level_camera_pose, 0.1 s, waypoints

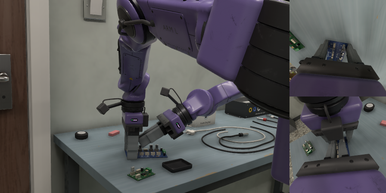R 7 279 812, -82 55 -15, -18 1 98, 12. L -27 313 809, 0 100 0, -17 0 98, 59. Camera 1125, 1 18 98, 100 -5 0
R502570453418555485482501598012 L493578452500600500483500598059

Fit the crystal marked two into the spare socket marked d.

R498571451417554485483501599012 L493579452499600500483499599049
